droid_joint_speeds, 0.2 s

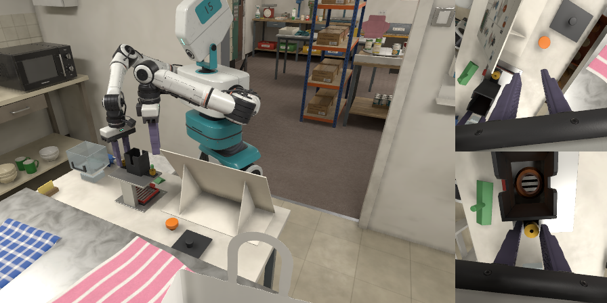R joints 120 5 -129 80 -51 66 135, 494 -33 155, 0 0 -100, 98 18 0, 32. L joints 111 42 -84 89 -74 110 -161, 469 229 317, 0 0 -100, 53 85 0, 36. Torso joints 318. Base. Camera 889 1083 810, -57 -66 -48, -76 66 0

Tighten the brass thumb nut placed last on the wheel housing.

[-0.14, 0.11, 0.24, 0.01, -0.27, 0.14, -1.34, 0.75, 0.00, 0.00, 0.00, 0.00, 0.00, 0.00, 0.00, 0.72, 0.000, 0.000, 0.000, 0.00]
